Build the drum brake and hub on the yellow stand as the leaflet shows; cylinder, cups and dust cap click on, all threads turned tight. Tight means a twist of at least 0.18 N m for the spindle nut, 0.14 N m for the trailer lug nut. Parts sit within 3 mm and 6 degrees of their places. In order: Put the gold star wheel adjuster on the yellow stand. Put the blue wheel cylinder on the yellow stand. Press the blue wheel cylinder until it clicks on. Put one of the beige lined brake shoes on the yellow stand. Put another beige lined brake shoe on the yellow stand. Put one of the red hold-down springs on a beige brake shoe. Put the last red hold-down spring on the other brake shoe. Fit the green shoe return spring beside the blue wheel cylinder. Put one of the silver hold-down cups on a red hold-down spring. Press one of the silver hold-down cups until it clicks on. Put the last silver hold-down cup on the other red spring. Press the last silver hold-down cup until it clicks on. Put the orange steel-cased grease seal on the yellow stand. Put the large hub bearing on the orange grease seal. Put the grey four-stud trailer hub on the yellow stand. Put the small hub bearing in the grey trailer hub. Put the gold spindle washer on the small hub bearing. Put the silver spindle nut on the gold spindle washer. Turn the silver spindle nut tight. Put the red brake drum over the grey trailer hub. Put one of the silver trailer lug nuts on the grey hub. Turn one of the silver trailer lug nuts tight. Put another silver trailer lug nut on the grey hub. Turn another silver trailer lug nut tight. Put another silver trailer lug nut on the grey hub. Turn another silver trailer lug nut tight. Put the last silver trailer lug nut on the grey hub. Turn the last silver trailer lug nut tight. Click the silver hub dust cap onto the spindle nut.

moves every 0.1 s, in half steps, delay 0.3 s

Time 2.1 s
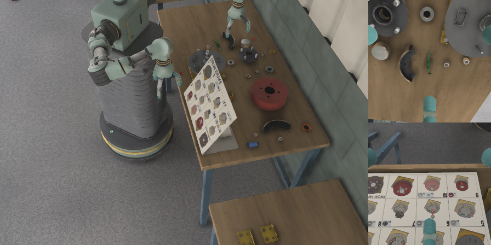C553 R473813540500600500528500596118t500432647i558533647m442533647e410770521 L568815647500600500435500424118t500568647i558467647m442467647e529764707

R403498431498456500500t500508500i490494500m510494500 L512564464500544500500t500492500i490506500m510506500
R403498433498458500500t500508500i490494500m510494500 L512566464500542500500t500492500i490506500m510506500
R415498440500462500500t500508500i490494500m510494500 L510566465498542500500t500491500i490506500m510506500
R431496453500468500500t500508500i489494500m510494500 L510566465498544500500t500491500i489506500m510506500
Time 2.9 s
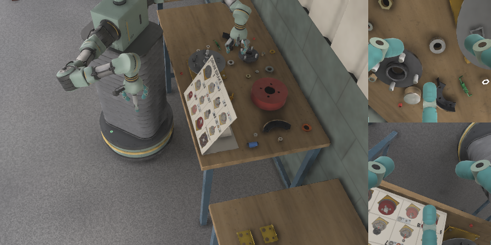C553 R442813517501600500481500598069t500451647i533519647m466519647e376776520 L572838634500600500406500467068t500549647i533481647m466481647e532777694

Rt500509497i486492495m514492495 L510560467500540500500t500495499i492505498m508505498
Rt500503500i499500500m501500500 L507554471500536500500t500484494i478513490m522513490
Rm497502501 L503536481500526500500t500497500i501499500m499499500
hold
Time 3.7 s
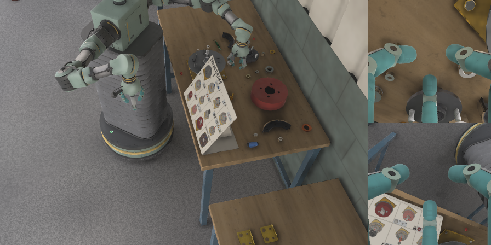C553 R441813516500600500479500598050t500466647i528516647m472517647e374777520 L575856624500600501400500507043t500530647i525485646m475485646e531789679

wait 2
R497494505 L497496505
hold
L498494507
L497496505
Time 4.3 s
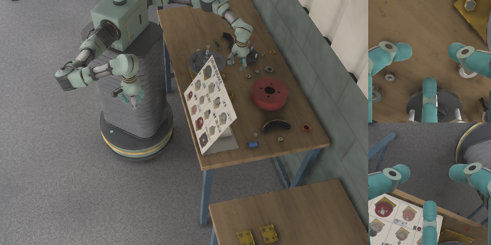C553 R441813516500600500479500598050t500467647i529516647m472517647e374777520 L575856624500600501400500507046t500531647i526484647m473484647e531789679

hold
hold
B500500496
B502500484
B504499466
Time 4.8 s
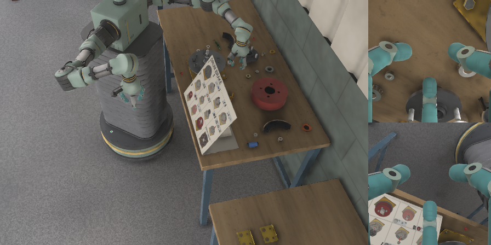C553 R441812516500600500479500598050t500467647i529516647m472517647e374777520 L575856624500600501400500507046t500531647i526484647m473484647e531789679

B506499450
B507498441
B508498441
B507498447
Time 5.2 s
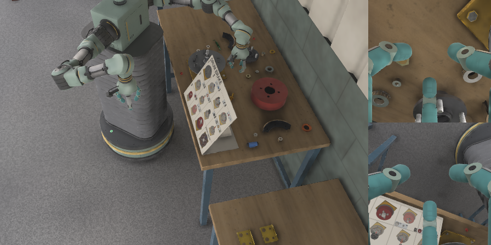C553 R434812515500600500483500599050t500467647i529516647m472517647e368777521 L574856616500600500401500511046t500531647i526484647m473484647e533789673

B505499460
B502500478
L500496509497500499500
hold
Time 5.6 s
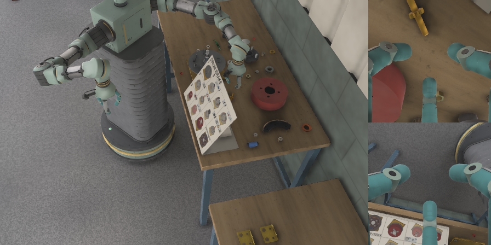C553 R409813509500600500502500600050t500467647i529516647m472517647e344777530 L565856583500600501405500530046t500531647i526484647m473484647e535789646

hold
hold
hold
hold
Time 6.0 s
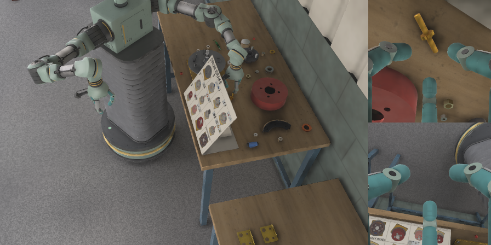C553 R406812510500600500504500600050t500467647i529516647m472517647e343777530 L564856580500600500405500532046t500531647i526484647m473484647e536789645

hold
hold
R500496504 L503522501500504500500
L507550496500506500500
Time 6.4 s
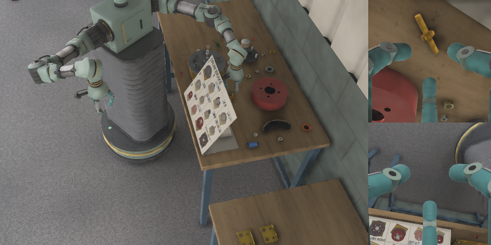C553 R406812510500600500504500600050t500467647i529516647m472517647e343777530 L564856579500600500405500532046t500531647i526484647m473484647e536789645

L508576493500508500500
L508584493500508500500
L504578498
L501564502500504500500
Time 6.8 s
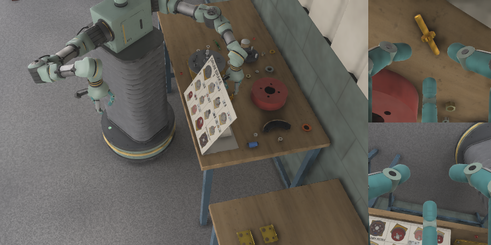C553 R406812510500600500504500600050t500467647i529516647m472517647e343777530 L564861579500600500406500534046t500531647i526484647m473484647e535794643

L499538503
hold
hold
L497498504
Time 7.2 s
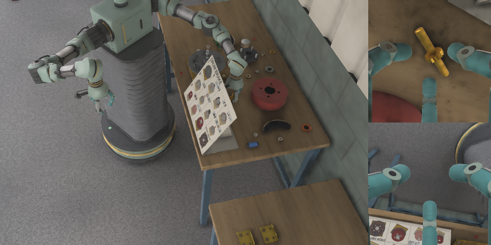C553 R406812510500600500504500600050t500467647i529516647m472517647e343777530 L565873578500600500407500537046t500531647i526484647m473484647e533801640

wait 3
Lt500496500i497502500m503502500
Lt500495500i496503500m504503500
Lt500495500i496503500m504503500
Lt500495500i496503500m504502500
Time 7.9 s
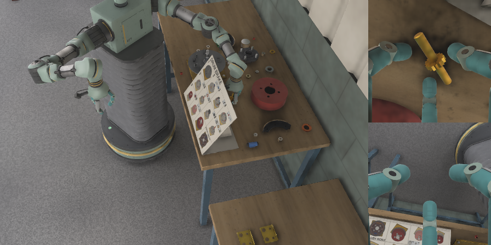C553 R406812510500600500504500600050t500467647i529516647m472517647e343777530 L565876578500600500407500537046t500531647i526484647m473484647e532802639

Lt500495500i496502500m504502500
Lt500495500i496502500m504502500
Lt500495500i495502500m504502500
Lt500495500i496502500m504502500
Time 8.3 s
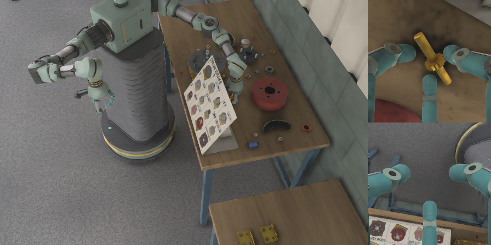C553 R406812510500600500504500600050t500467647i529516647m472517647e343777530 L565876578500600500407500537035t500525647i522488647m477487647e532802639

Lt500497500i496503500m504503500
Lt500500499i500501500m505503500
hold
Lm505504499
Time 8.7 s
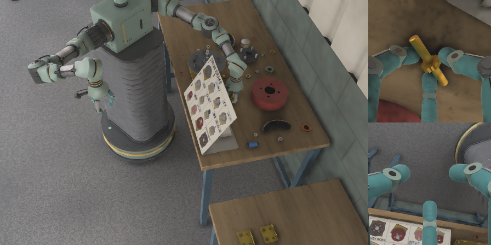C553 R406812510500600500504500600050t500467647i529516647m472517647e343777530 L565876578500600500407500537025t500520647i517489647m482489647e532802639

Lt500495499i495503498m503503498
Lt500490496i490506495m507505495
Lt500486495i486509493m511508493
Lt500487494i490508494
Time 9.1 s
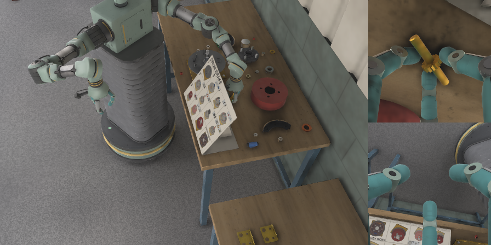C553 R406812510500600500504500600050t500467647i529516647m472517647e343777530 L566876578500600500407500537022t500521647i517490647m486491647e532802639

Li495508496m507509495
L498490505t500488495i496508497
L498480505m505509496
L498468505
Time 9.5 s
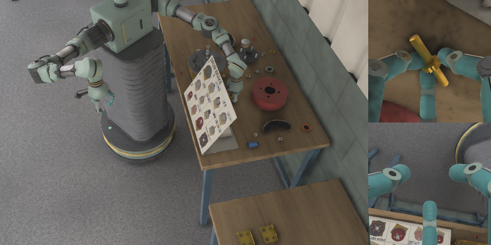C553 R406812510500600500504500600050t500467647i529516647m472517647e343777530 L565876578500600500407500537014t500519647i510492644m490492645e532802639

L497460504
L497452504i497509497m504510496
L498452505
L498464505
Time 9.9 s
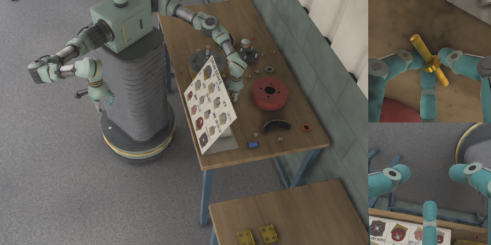C553 R406812510500600500504500600050t500467647i529516647m472517647e343777530 L566873578500600500407500537014t500519647i510492645m490492645e533800640

hold
L497492504
Lt500486493i498508497m503510496
hold
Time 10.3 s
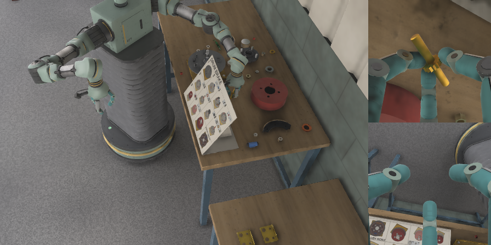C553 R406812510500600500504500600050t500467647i529516647m472517647e343777530 L566866578500600500407500537014t500520647i510493645m490493645e533796641

Li499509498m502510497
L496490518498498501500
L492476543498492501500
L490458574498488501500
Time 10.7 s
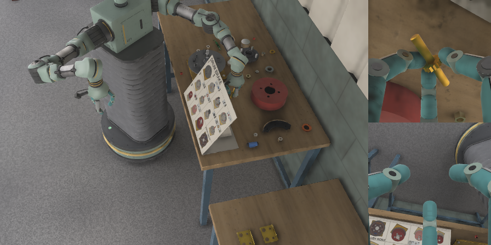C553 R406812510500600500504500600050t500467647i529516647m472517647e343777530 L566866578500600500407500537014t500520647i510493644m490493645e533796640

L487446598498482501500
L485440611498480501500
L482438614498480501500
L481438615498480501500
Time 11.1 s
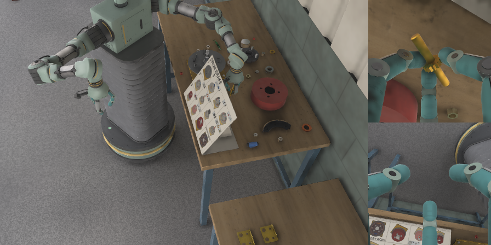C553 R406812510500600500504500600050t500467647i529516647m472517647e343777530 L565862585500600500406500533014t500520647i510493645m490493645e540790654

L480436613498480501500
L474436612499478503500
L464436609499480503500
L446438598501480502500t500485493i500509498
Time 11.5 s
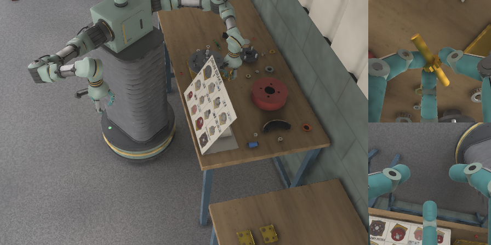C553 R406812510500600500504500600050t500467647i529516647m472517647e343777530 L562851604500600498402501521014t500520647i510493645m490493645e546783677

L430438584500480500500
L412444568500478500500
L395456555499478503500
L383470541499480503500
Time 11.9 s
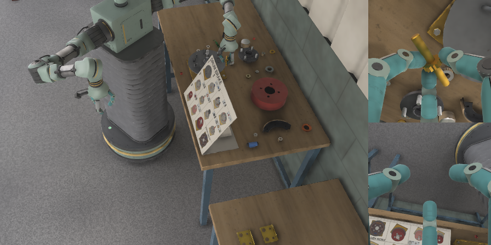C553 R406812510500600500504500600050t500467647i529516647m472517647e343777530 L557842620500600497401500511014t500520647i511493645m490493645e546779692

L378484530499480503500
L376498524500480500500
L377512517500480500500
L395540512498480501500
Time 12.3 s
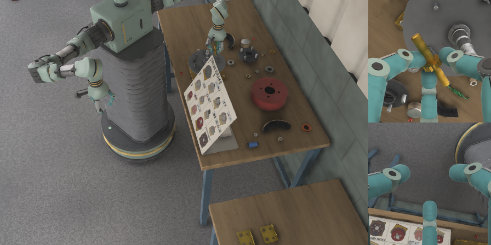C553 R406812510500600500504500600050t500467647i529516647m472517647e343777530 L540834630500600497400500498014t500520647i511493645m490493645e545776703

L427574508498478501500
L460594506499482503500
L482592505499488503500
L495568503
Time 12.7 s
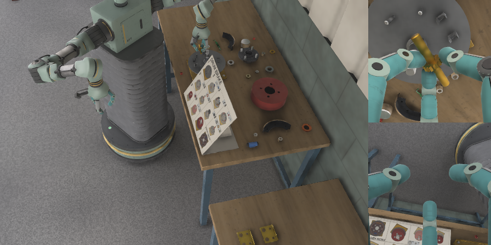C553 R406812510500600500504500600050t500467647i529516647m472517647e343777530 L519836634501600496401501486014t500520647i511493645m490493645e545777701

L497536504
L499512503
hold
hold
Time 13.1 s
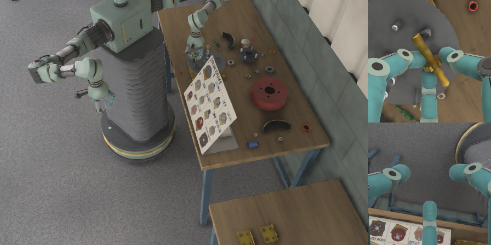C553 R406812510500600500504500600050t500467647i529516647m472517647e343777530 L514852634500600496403499478014t500520647i511493645m490493645e547787698

hold
hold
L499498503
L499502503499500498500
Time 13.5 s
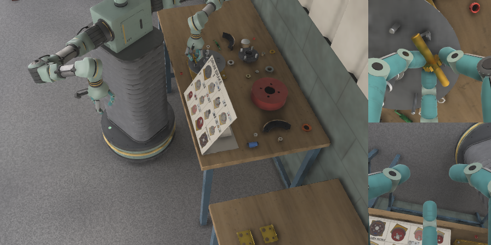C553 R406812510500600500504500600050t500467647i529516647m472517647e343777530 L514853634500600496403499478014t500520647i511493645m490493645e547787698

L499508503496498497500
L501516502
L501522502495500498500
L501522502
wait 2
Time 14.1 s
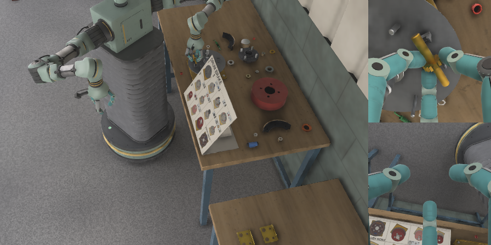C553 R406812510500600500504500600050t500467647i529516647m472517647e343777530 L515855634501600494403500477014t500520647i511493645m490493645e547789699

hold
hold
hold
Lt500488495i500504499m502505499
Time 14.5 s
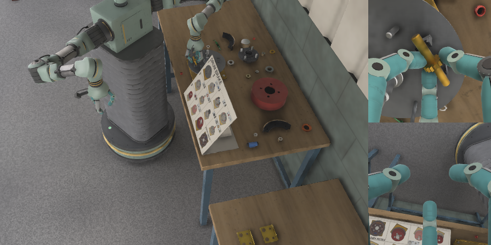C553 R406812510500600500504500600050t500467647i529516647m472517647e343777530 L515857634502600493403500477013t500520647i510494645m490493644e547790699

L498498501t500496499i500502500m500502500
L498490501t500501500i501500500m499500500
L499478503t500502500i502499500m498500500
L501462502t500503500i504499500m497499500
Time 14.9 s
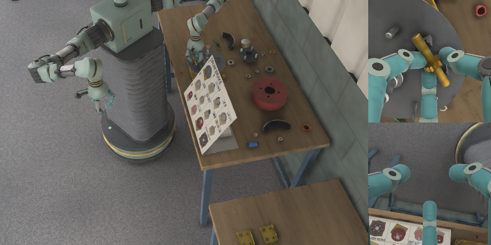C553 R406812510500600500504500600050t500467647i529516647m472517647e343777530 L515857634502600493403500477014t500520647i510493645m490493645e547790699

L499446503
L499428503t500500499i505498500m495498500
L499414503t500498499i505498501m495498501
L499414503i504498501m495498501
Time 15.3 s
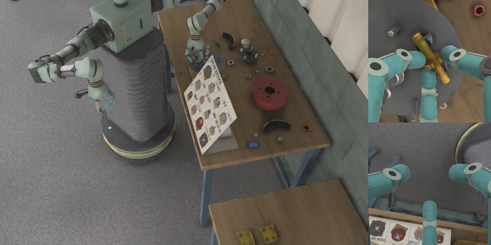C553 R406812510500600500504500600050t500467647i529516647m472517647e343777530 L515855634502600493403500477018t500523648i512492645m489492645e547788699

L499426503i503498502
L498452501i502499501m498499501
L498476501
hold
